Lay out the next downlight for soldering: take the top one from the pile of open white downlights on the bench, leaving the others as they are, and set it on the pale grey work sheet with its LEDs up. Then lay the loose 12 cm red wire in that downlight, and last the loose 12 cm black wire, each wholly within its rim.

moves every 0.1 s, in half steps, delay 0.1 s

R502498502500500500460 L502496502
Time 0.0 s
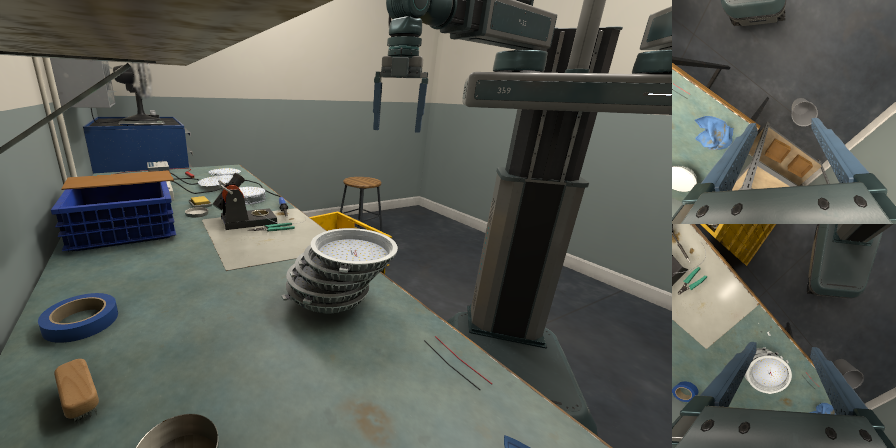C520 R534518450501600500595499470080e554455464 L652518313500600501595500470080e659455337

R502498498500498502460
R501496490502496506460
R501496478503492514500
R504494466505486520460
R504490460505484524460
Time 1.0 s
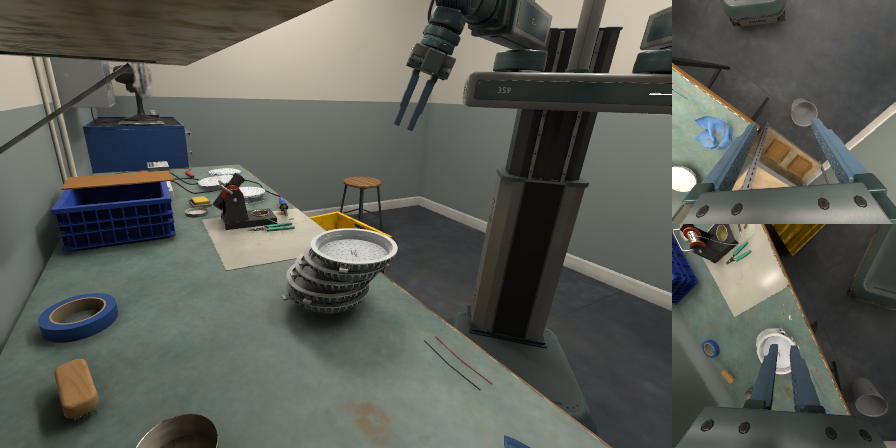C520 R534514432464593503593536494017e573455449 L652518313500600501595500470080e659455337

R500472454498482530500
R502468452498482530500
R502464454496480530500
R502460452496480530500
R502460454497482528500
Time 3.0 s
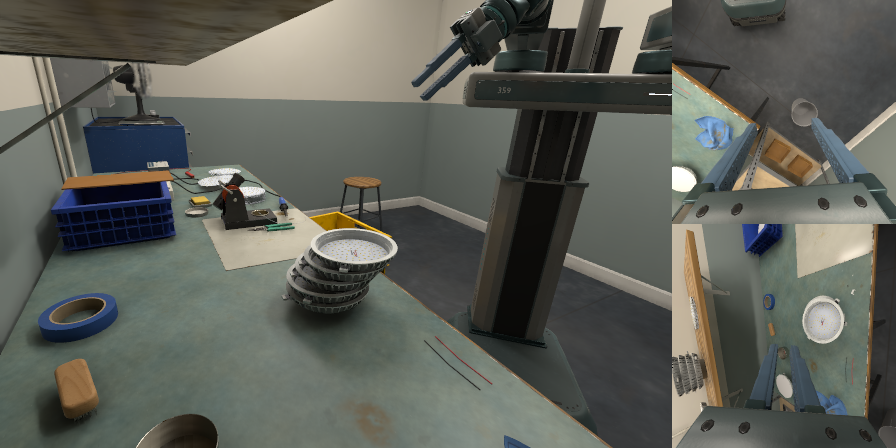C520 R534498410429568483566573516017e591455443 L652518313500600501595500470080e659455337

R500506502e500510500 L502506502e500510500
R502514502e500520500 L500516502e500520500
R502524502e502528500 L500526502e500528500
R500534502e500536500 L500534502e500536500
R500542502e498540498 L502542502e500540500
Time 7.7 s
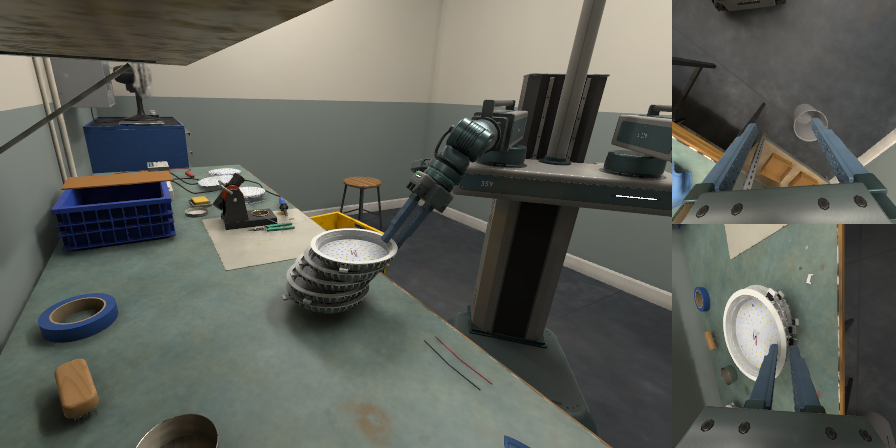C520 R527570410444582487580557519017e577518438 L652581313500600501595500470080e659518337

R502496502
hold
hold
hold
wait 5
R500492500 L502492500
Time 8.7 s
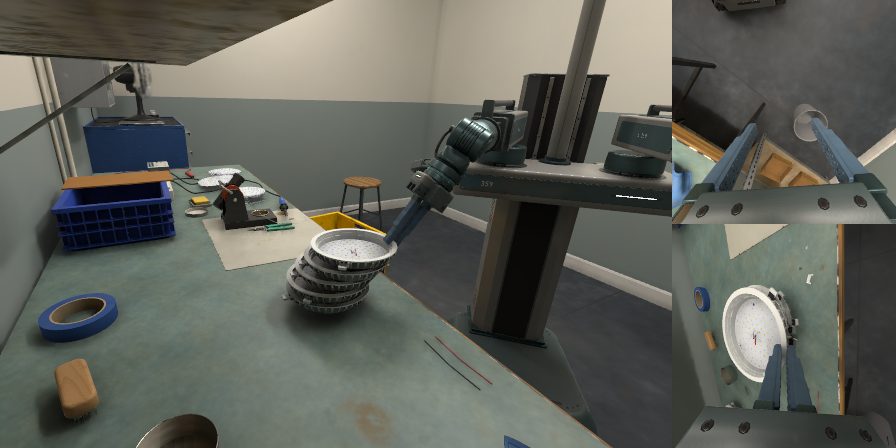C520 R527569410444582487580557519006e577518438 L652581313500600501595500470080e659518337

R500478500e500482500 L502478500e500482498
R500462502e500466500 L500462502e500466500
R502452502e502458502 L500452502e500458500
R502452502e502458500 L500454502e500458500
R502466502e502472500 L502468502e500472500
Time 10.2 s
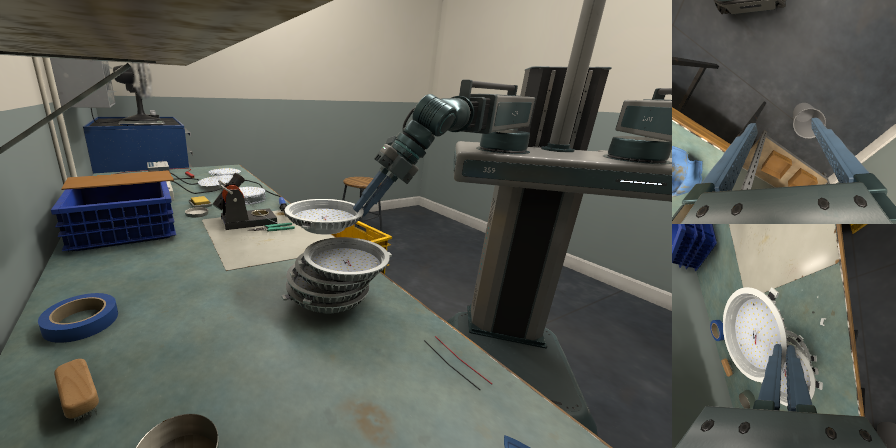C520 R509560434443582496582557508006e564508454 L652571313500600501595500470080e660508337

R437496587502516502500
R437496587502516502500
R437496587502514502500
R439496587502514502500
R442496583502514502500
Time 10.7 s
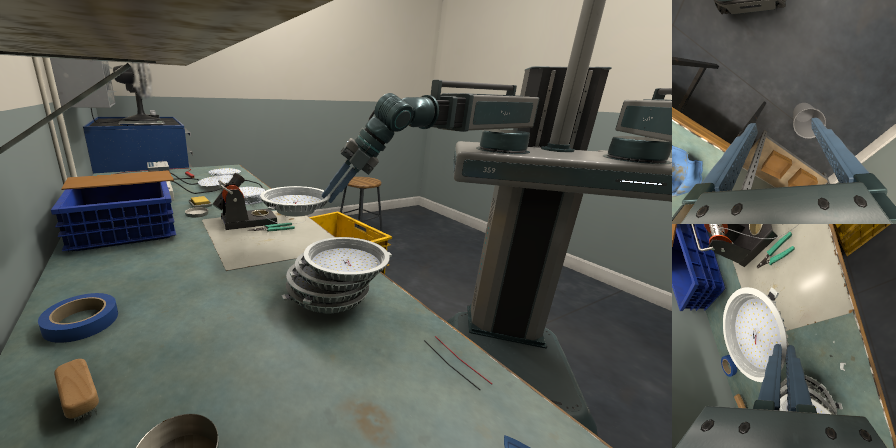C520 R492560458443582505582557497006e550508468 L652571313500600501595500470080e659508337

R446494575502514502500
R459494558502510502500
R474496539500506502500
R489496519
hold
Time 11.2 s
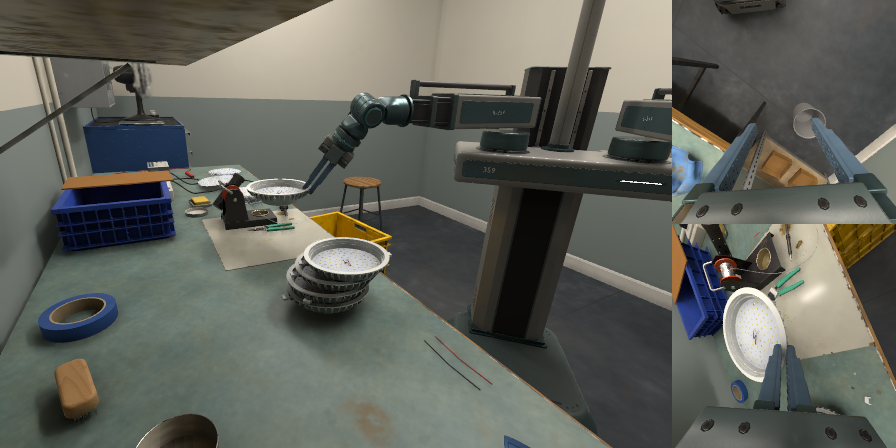C520 R482560472444582509582557491006e541508475 L652571313500600501595500470080e659508337

hold
hold
R502504502e500508498 L502504502e500508500
R502516502e498520498 L502518500e500520500
R502532500e498534496 L502532500e500534500
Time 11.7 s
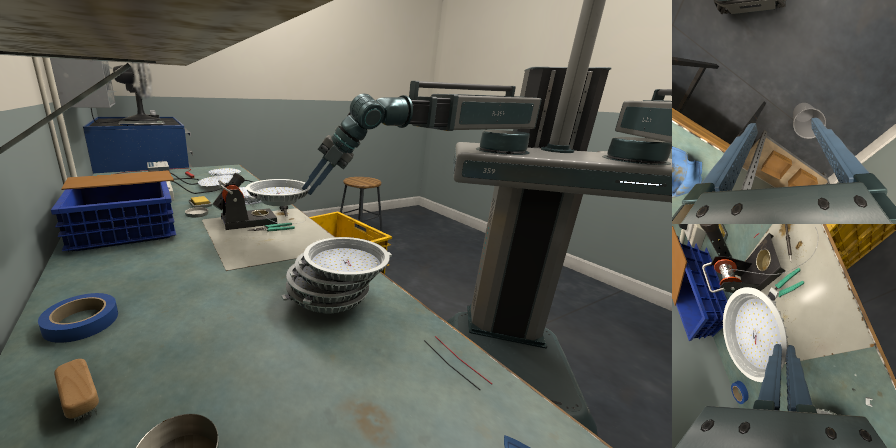C520 R482562472444582510581557491006e541510475 L652573313500600501595500470080e659510336

R502544500e496542496 L502544502e500542500
R502552502e490544497 L502554502e500544500
R502554502e490544497 L500556502e500544500
R500548502e494544498 L500552502e500544500
R500546502e498544498 L502552500e500544500
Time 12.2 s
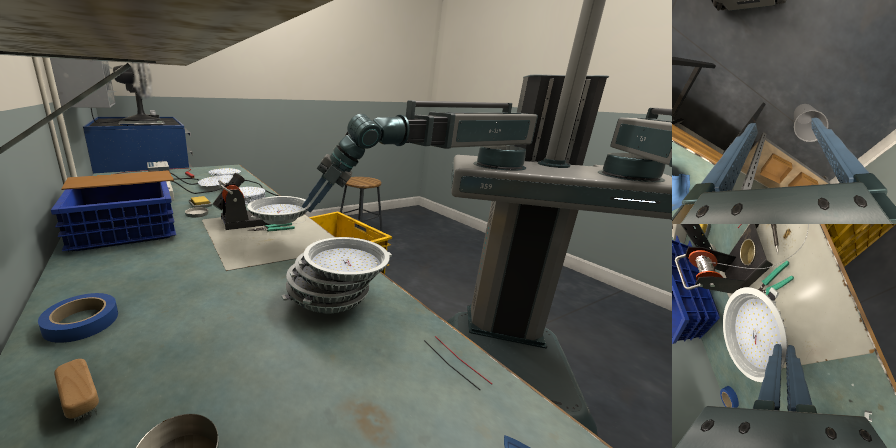C520 R482575472445583509583556491006e540522475 L652585313500600501595500470080e659522337

R502548502502500504500e498544498 L502554500e500544500
R502548502e498544498 L502552502e500544500
R502546500e500544498 L502552502e500544500
R502544500e502542498 L502550500e500542500
R502536502e506542498 L502542500e500542500
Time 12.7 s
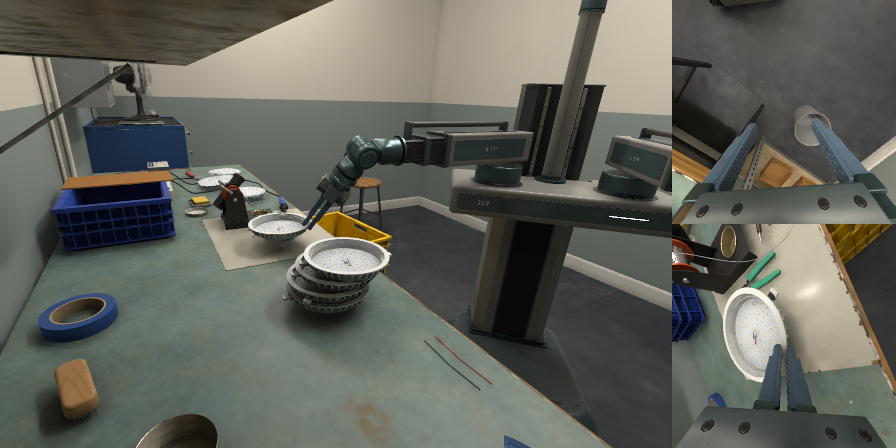C520 R482587471445583510583556491006e540535475 L652598313500600501595500470080e659535336

R502522502e508532498 L502528502e500532500
hold
hold
hold
hold
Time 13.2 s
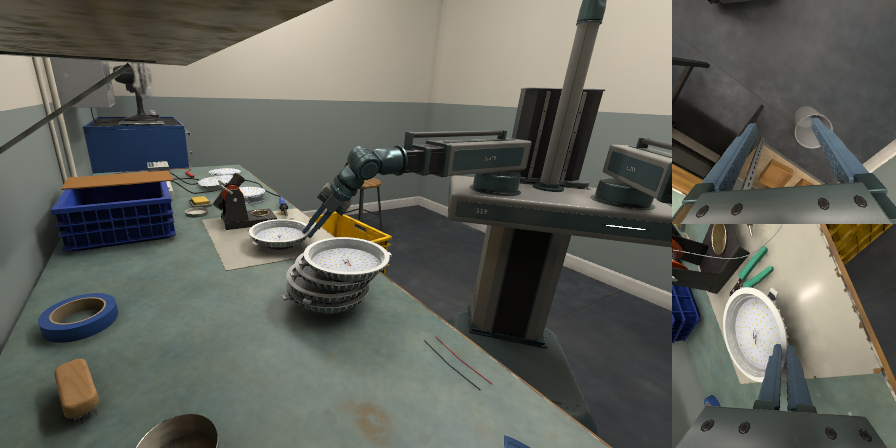C520 R482590472444582510582557491006e541539475 L652602313500600501595500470080e660539337

R500496500500500500538 L500498500
hold
R502496502
hold
hold
hold
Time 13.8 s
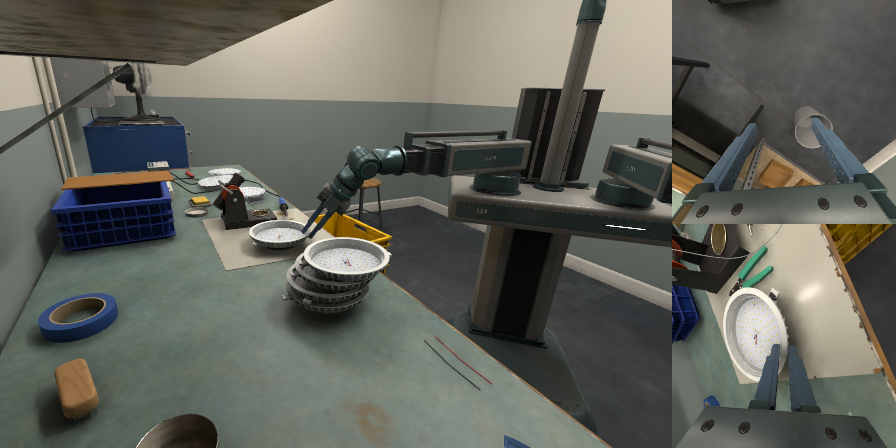C520 R482591472444582510582557491026e541539475 L652602313500600501595500470080e659539336

hold
hold
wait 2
R502494500 L502494502
R502484500e500488500 L502484502e500488500
R500468502e500472500 L502468502e500472500
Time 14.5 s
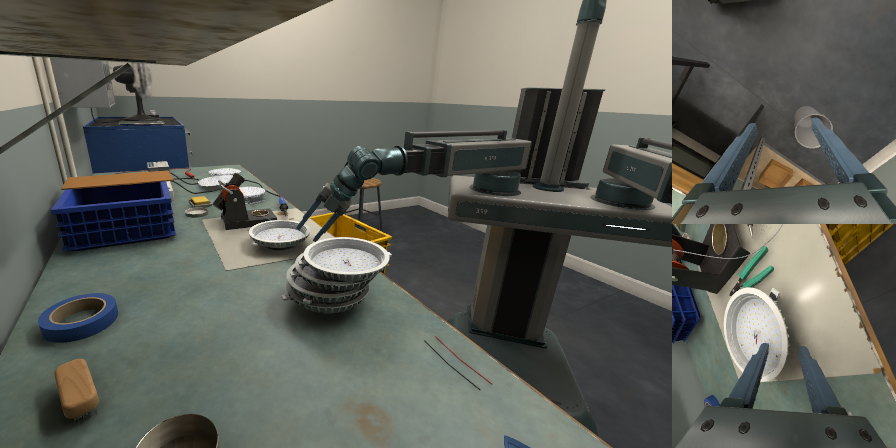C520 R483590471444582510582557491044e541538475 L652601313500600501595500470080e659538336

R500454502e500460500 L502456502e500460500
R502452502e500456500 L502454500e500456500
R502462502e500466500 L502462500e500466500
R502480502e500482500 L500480502e500482500
L500494502
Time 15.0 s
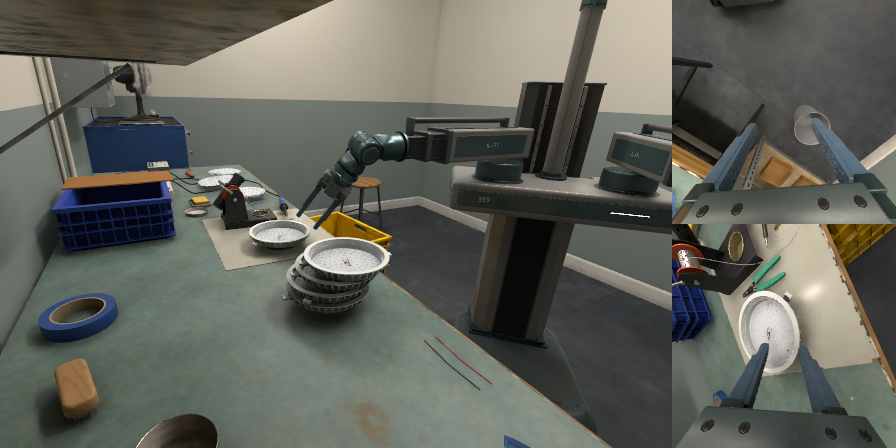C520 R482580472444582510582557491044e541528475 L652591313500600501595500470080e659528336

hold
hold
hold
R509492488500498504475
R519488475500496508500
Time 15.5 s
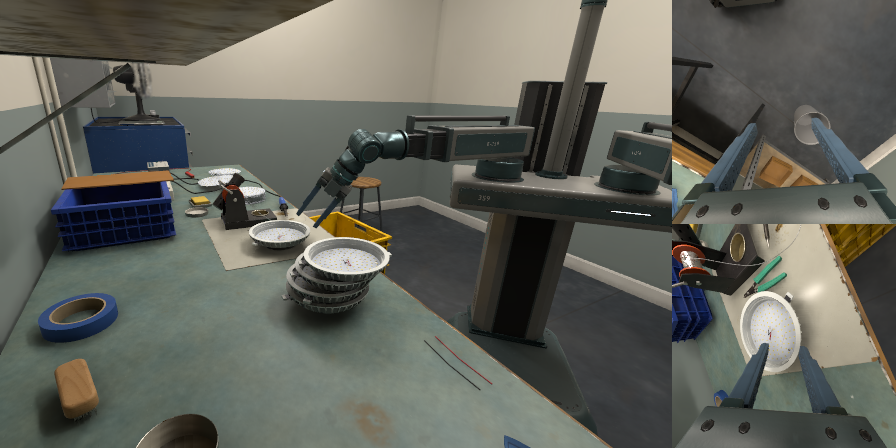C520 R483580471443582510581558492044e542529474 L652592313500600501595500470080e659529336

R534482454499492512500
R545476438499488516500
R552470427499486520500
R554468421497486520500
R556466419497486520500
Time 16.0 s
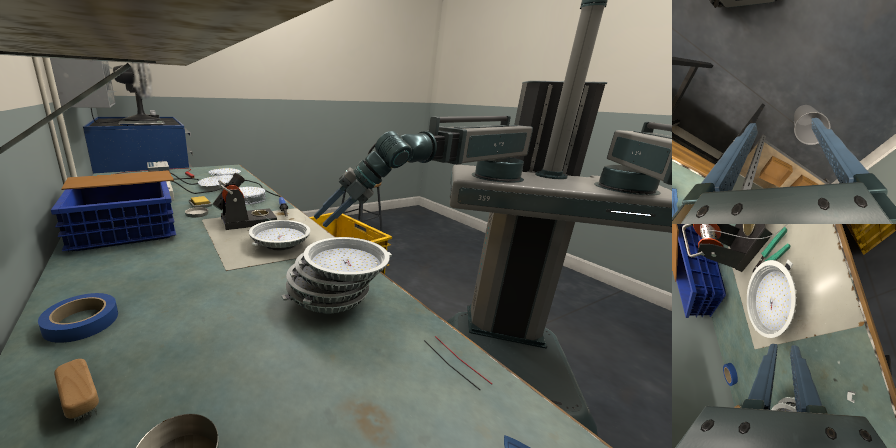C520 R494574453431572503572569499019e559529465 L652592313500600501595500470080e659529336

R556464421497486520500
R554460421497484522500
R554458421495484522500
R554464423495486520500
R556470421497486514500
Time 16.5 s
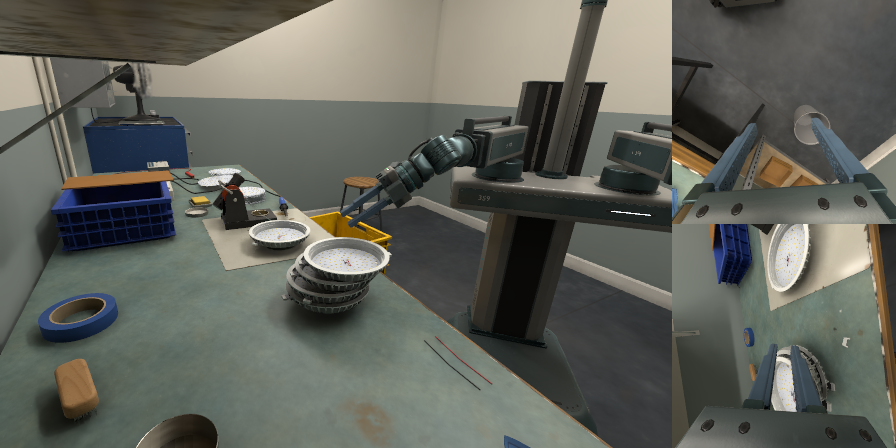C520 R509564431418557491557582506019e577529455 L652592313500600501595500470080e659529337

R556482417500486508500
R556490417500486504500
R558496417498486500500
R558500415498486498500
R556508417500486494500
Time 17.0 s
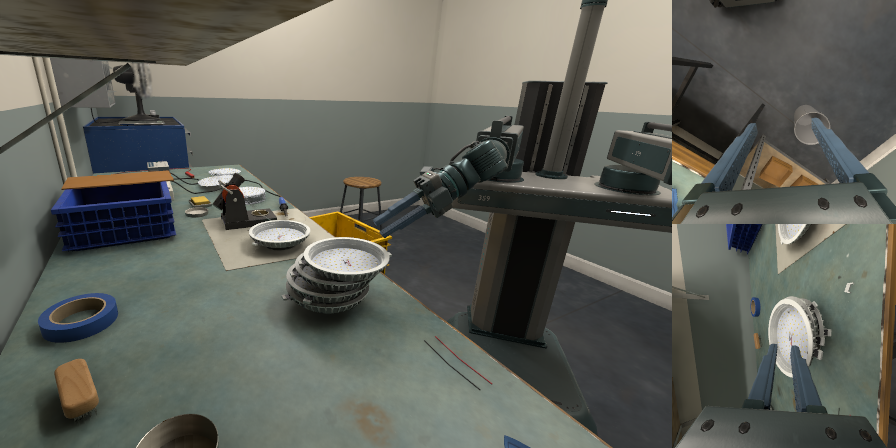C520 R524562407418554480552584512019e588529441 L652592313500600501595500470080e659529337

R554518421505488488500
R548532430507488480500
R541546440507490472500
R532550454510492468500
R528552459512494467500
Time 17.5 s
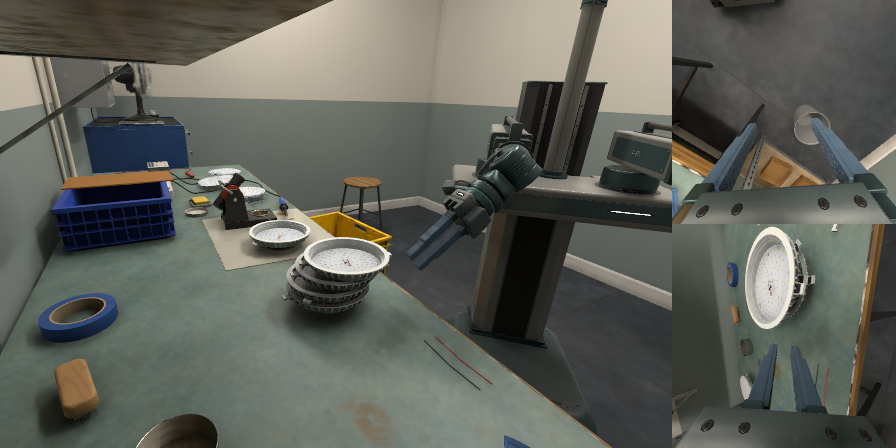C520 R536573388432570477566572523019e590529426 L652592313500600501595500470080e659529337

R526548463512494467500
R524544465514494467500
R524540465514494467500
R526536465514494467500
R526532465514494467500
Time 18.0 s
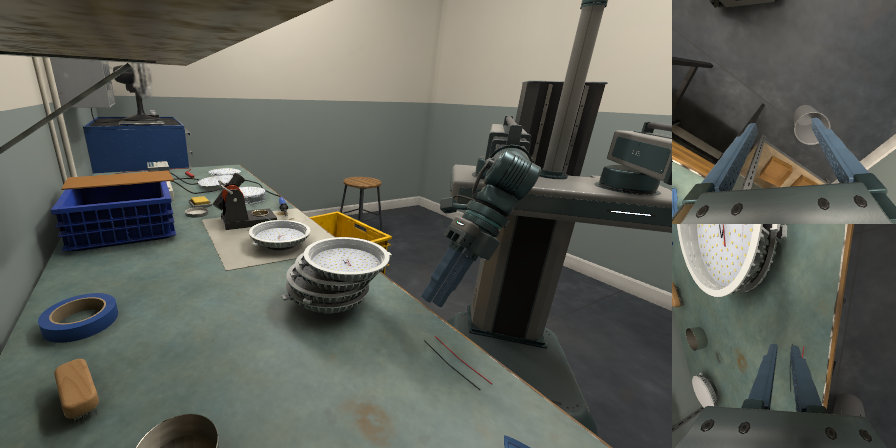C520 R543585378459589483583545534019e581529411 L652592313500600501595500470080e659529337

R524526465514494467500
R524522463514494469500
R526516465516494469500
R526510465516494469500
R522504469513496473500
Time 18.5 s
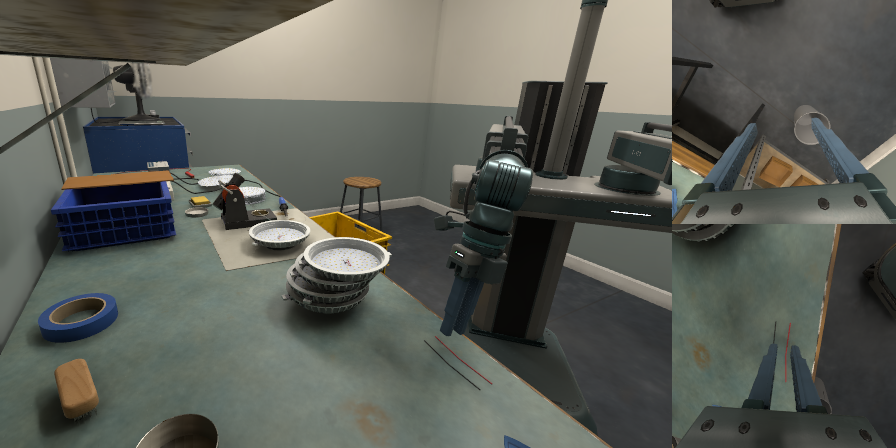C520 R550591367488599495589513543019e569529393 L652592313500600501595500470080e659529337

R515500477511496479500
R511496487507498486500
R506496496502500494500
hold
hold
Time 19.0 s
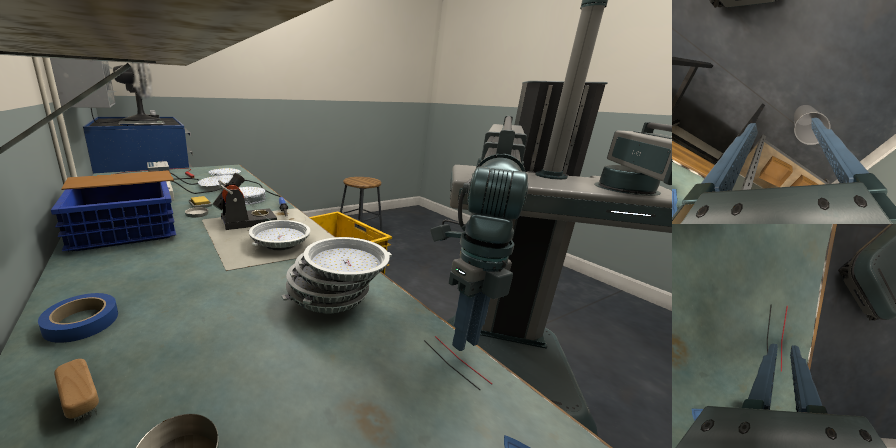C520 R552592364500600500589500545019e565529386 L652592313500600501595500470080e659529337

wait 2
R500506500e498510498 L502506500e500510498
R500520500e498524498 L502520500e500524498
R500532500e498534498 L500532502e500534500
R500530502e500532498 L500530502e500532500
R502516502e500520500 L500516502e500520500
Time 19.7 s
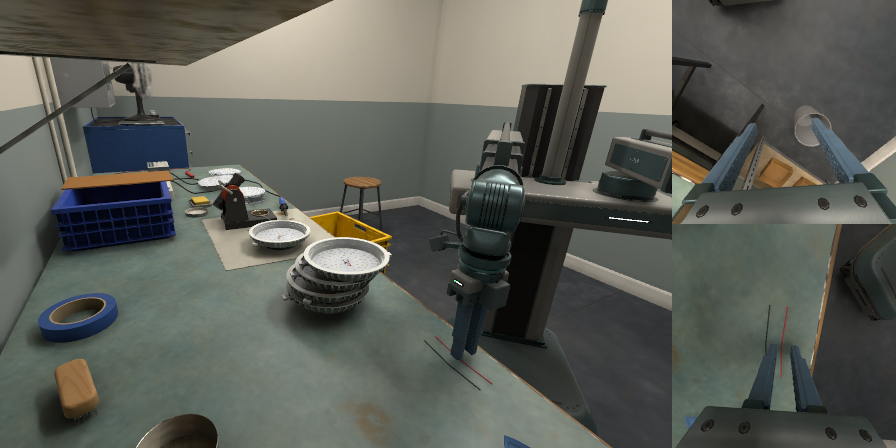C520 R552598364500600500589500545019e565535386 L652598313500600501595500470080e659535337

hold
hold
hold
R500496502500500500487
hold
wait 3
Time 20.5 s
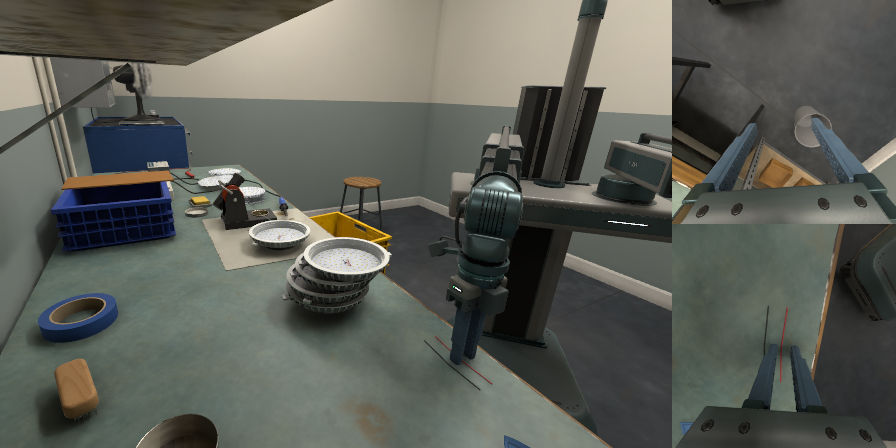C520 R552599364500600500589500545012e565536386 L652599313500600501595500470080e659536337

hold
R500496502500500500497
hold
R502496500500500500505
R502496500
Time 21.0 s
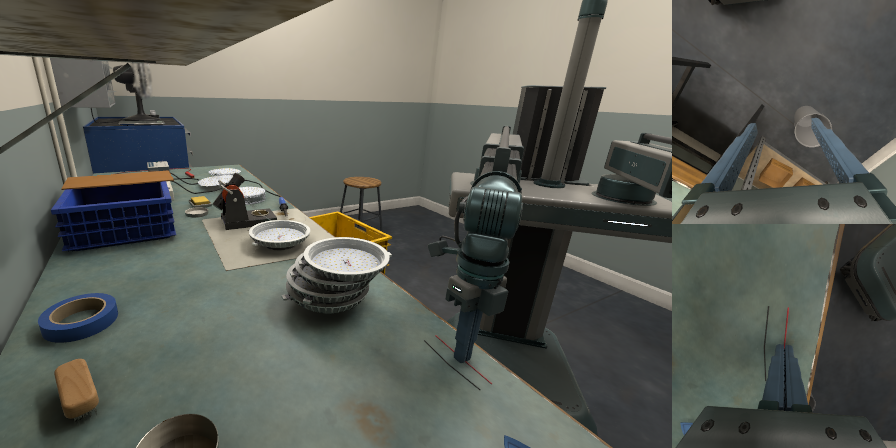C520 R552599364500600500589500545001e565536386 L652599313500600501595500470080e659536337

hold
hold
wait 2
R500494502
R500484502e500488500 L500484502e500488498
R500470502e500474500 L500470502e500474498
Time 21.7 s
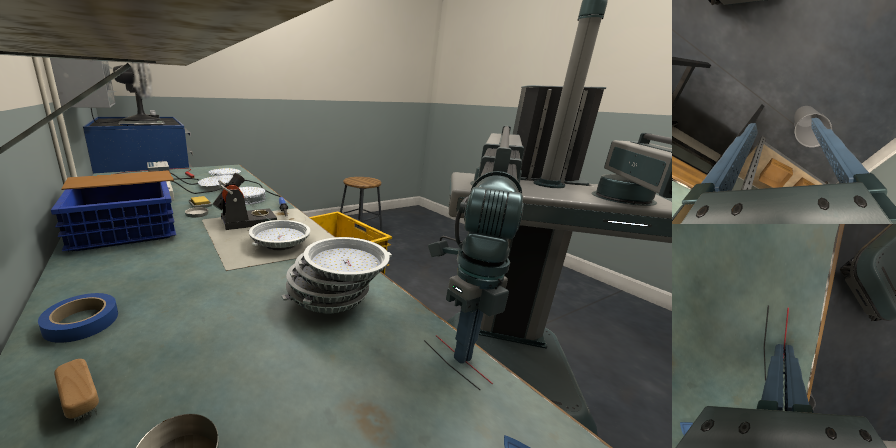C520 R552599364500600500589500545002e565535386 L652599313500600501595500470080e659535337

R500460502e500464500 L502460502e500464498
R502464502e500468500 L502464500e500468498
R502478502e500482500 L500478500e500482498
hold
R500498500
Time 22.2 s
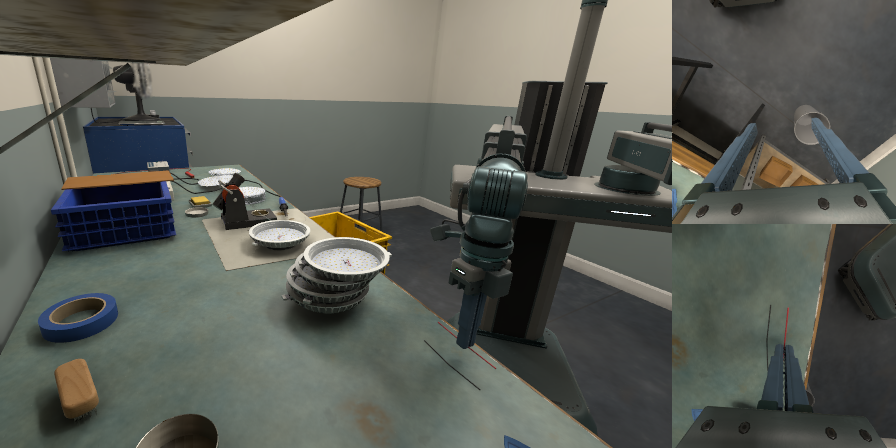C520 R552592364500600500589500545002e565529386 L652592313500600501595500470080e659529337

hold
L502496502
hold
R500496504498500504500
R498496506495500510500
R493492510491500518500
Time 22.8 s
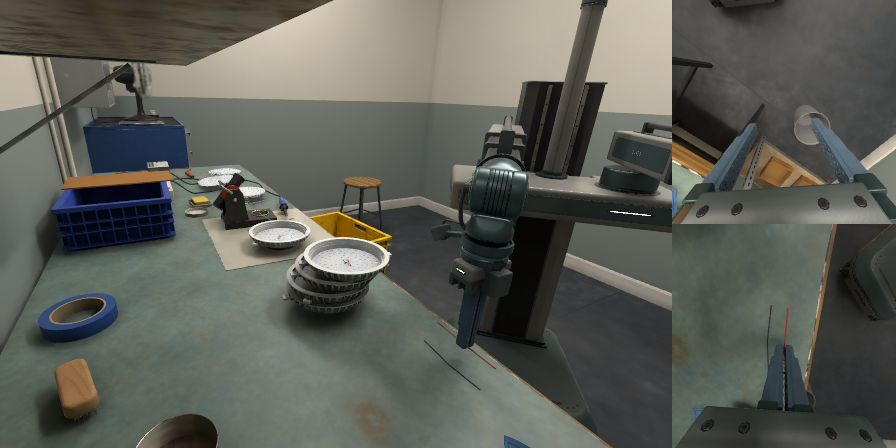C520 R552592364496600499589504545002e566529387 L652592313500600501595500470080e659529337

R491490514487498525500
R489484515482498529500
R487478515482500531500
R487472517482500533500
R487466517482500533500
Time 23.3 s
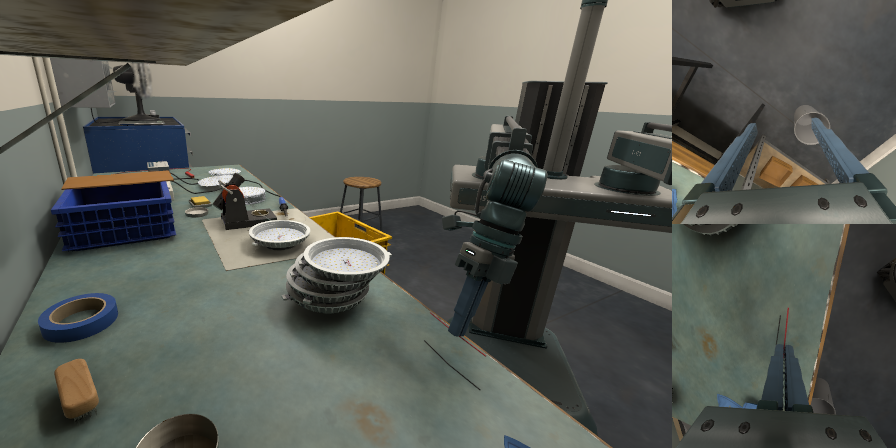C520 R548588368469594485584534543002e579529400 L652592313500600501595500470080e659529337

R489462517482500533500
R487456517482500533500
R487452517482500533500
R487446517482500533500
R485442521482500533500
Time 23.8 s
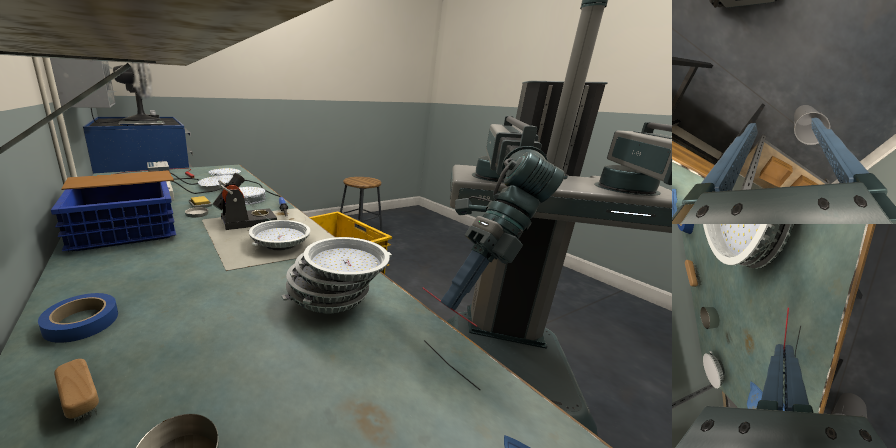C520 R545577372442576471568565535002e591529414 L652592313500600501595500470080e659529337

R478440529482500531500
R466446544485500527500
R451454560489500521500
R440468571493500516500
R434482579
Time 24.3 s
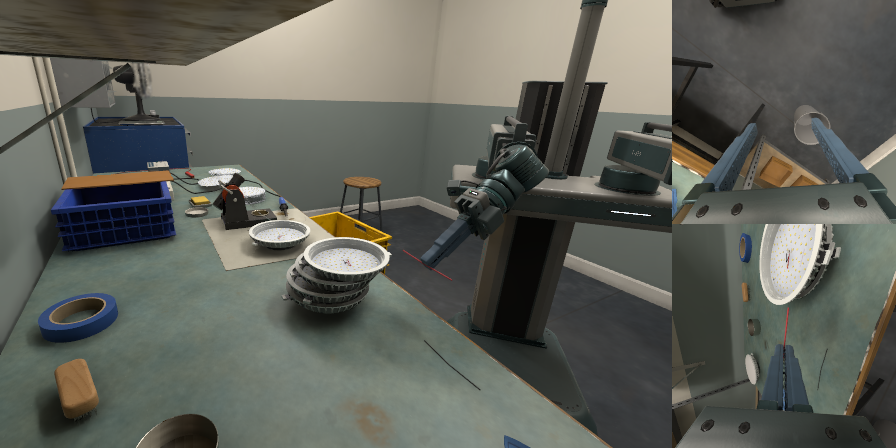C520 R534565386427557463551582526002e591529432 L652592313500600501595500470080e659529337

R432492581
R432494581
R434496583
R434496583
R432496583
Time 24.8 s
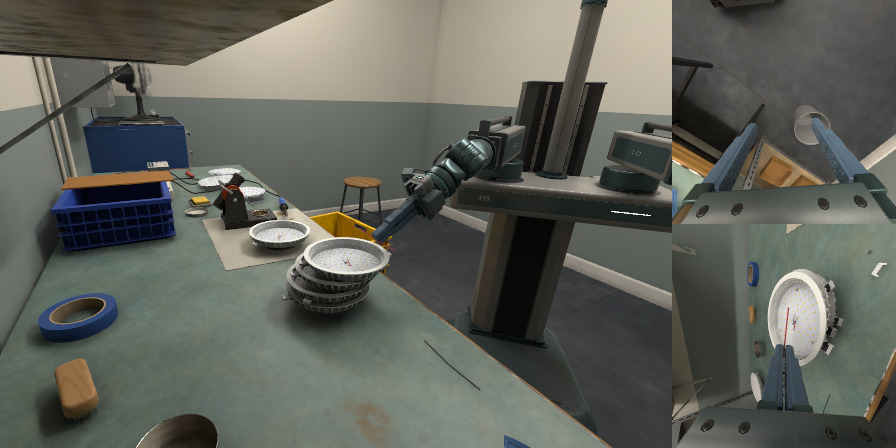C520 R516564408427556462550583526002e578529451 L652592313500600501595500470080e660529337

R432496583
R434496581
R434496581500502502500
R432496583
R432498583500500500500
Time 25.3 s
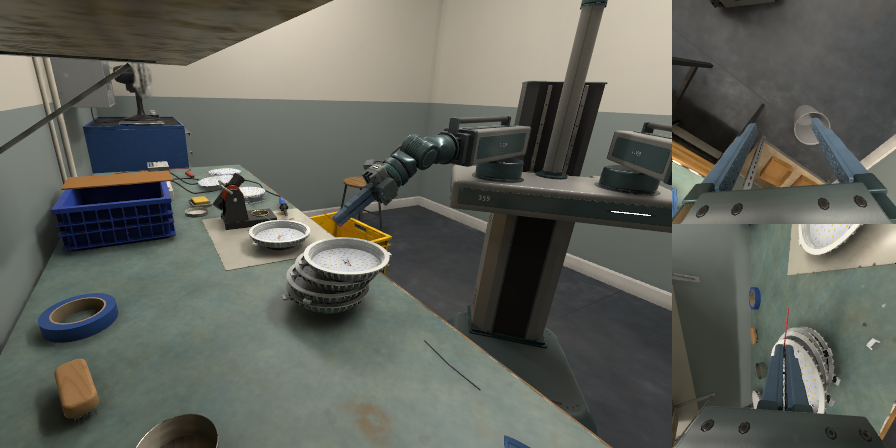C520 R497564430426556462550583525002e564529468 L652592313500600501595500470080e659529336

R434508581504500494500
R436520579507502490500
R438530575511502485500
R438538575513500479500
R438540575513500477500
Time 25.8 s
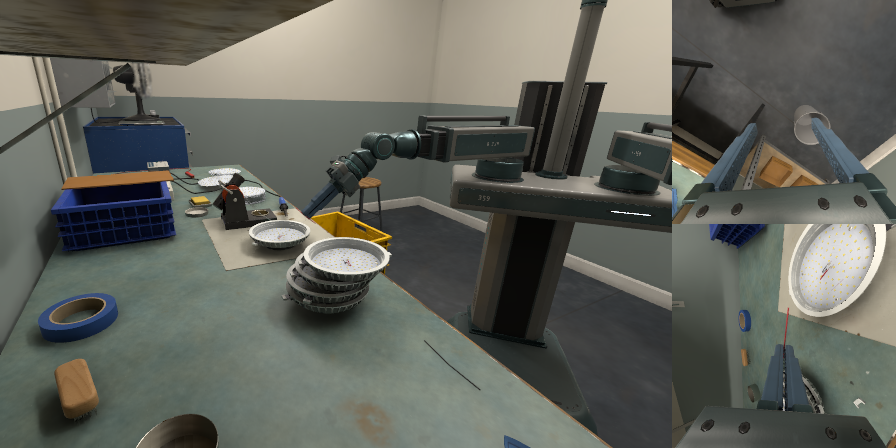C520 R479571452434567466560574531002e544529481 L652592313500600501595500470080e659529336

R438536577511502479500
R440532575511502479500
R442528569511500481500
R455520554509500484500
R472512537507502490500
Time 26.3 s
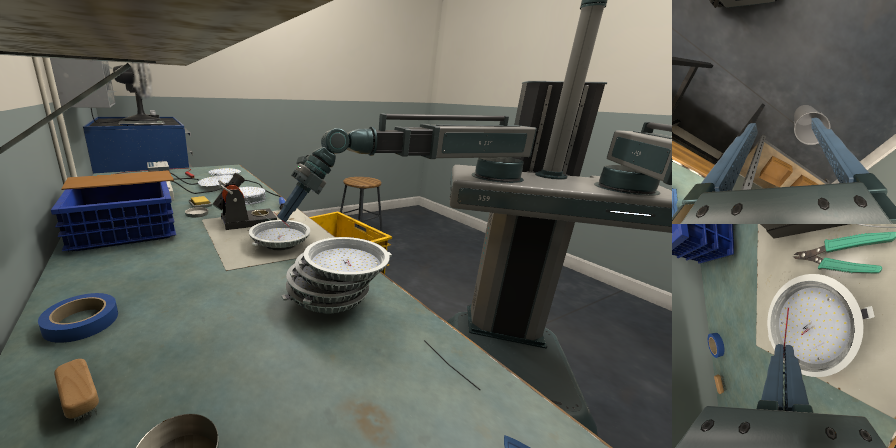C520 R464580470448581473572559537002e521529491 L652592313500600501595500470080e659529336

R489504519
R498500508502500498500
hold
hold
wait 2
R502502502502500496500
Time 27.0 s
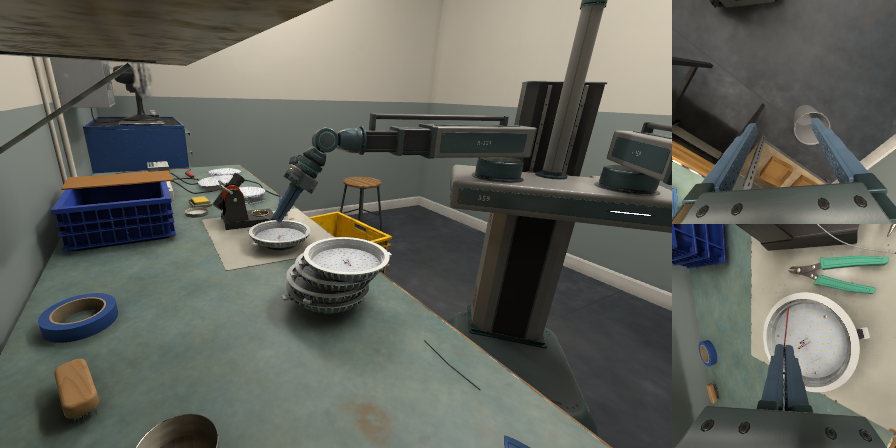C520 R462581473450583475574556538002e518529492 L652592313500600501595500470080e659529336

R502508502505500490500
R500518500509500482500
R500526500513500477500
R500528502516500471500
R502526502516500469500
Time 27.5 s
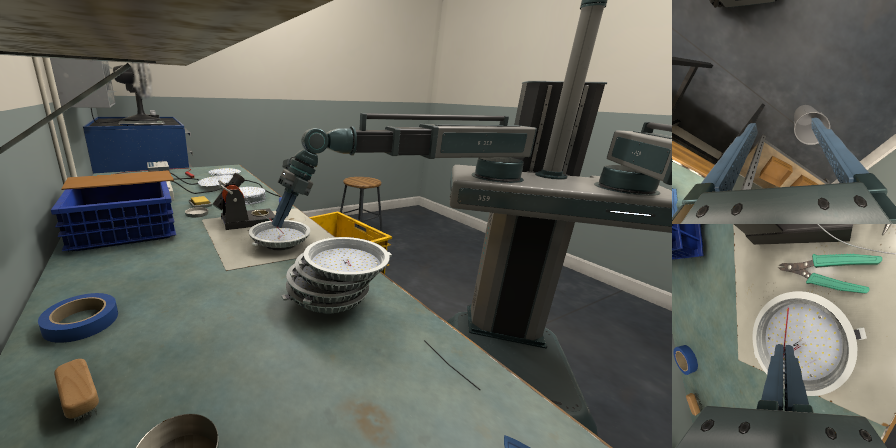C520 R462587473466593483582538542002e508529488 L652592313500600501595500470080e659529336

R502520502516500469500
R502516502516502469500
R502510502516500471500
R502506502515500475500
R502500500511500481500
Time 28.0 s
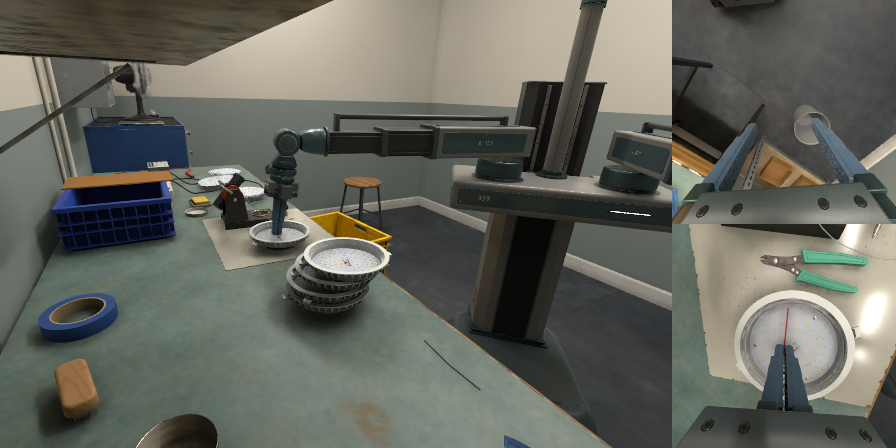C520 R462592473493600497589507545002e491529480 L652592313500600501595500470080e659529336

R502498500507500486510
hold
hold
R502496502500500500500
hold
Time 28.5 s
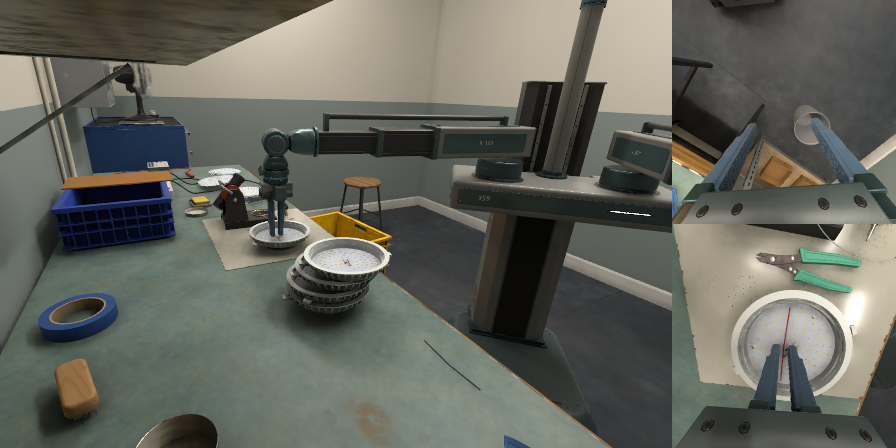C520 R462592473500600500589500545012e487529478 L652592313500600501595500470080e659529337

hold
hold
R504496498498500504500
R506496496493500510500
R508492494489500519500
R508488492487500525500
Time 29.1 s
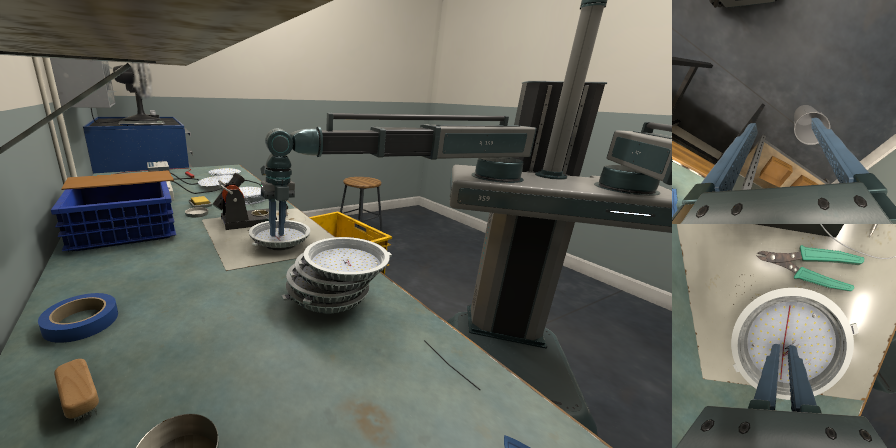C520 R463592472492600496589509545012e492529480 L652592313500600501595500470080e659529337

R511484491484500531500
R511478489484500533500
R513472487482500533500
R515468483482500531508
R523466473484500531500
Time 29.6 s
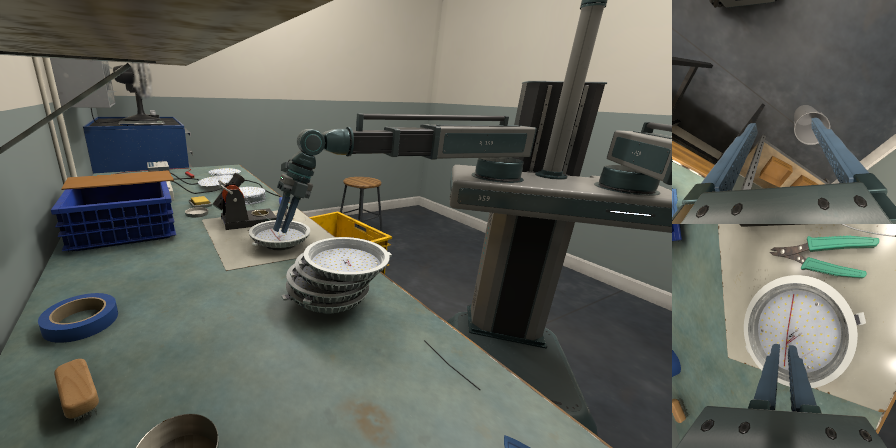C520 R465586468463591482582541541012e513529485 L652592313500600501595500470080e659529336

R534462460484500529500
R547460444485500527500
R556458433485498527500
R558456429487498525500
R558456429487500525500
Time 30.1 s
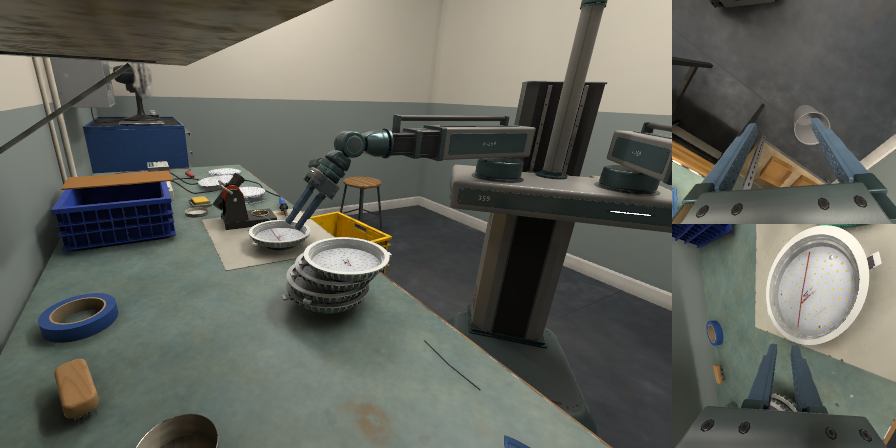C520 R478576452442576470567565534020e538529479 L652592313500600501595500470080e659529336

R558452427487500525500
R560450427485500525500
R560452427487500523500
R560456427489498521500
R560468425491498514500
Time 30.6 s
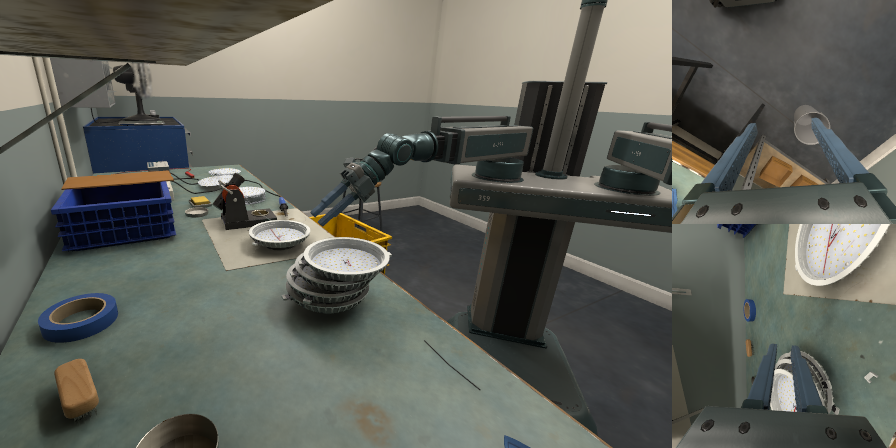C520 R493565432426557463551582526020e560529468 L652592313500600501595500470080e659529336

R562482423494498508500
R562490419
R564496419
R564498421
R564498419
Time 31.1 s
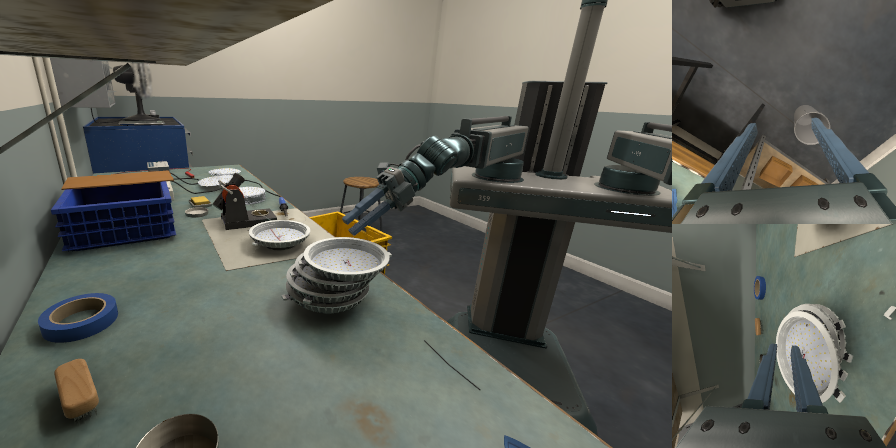C520 R510563409425553462548585524020e574529452 L652592313500600501595500470080e659529337

R562498419
R564500419
R564504421500500496500
R560514425502500492500
R552528433509500484500
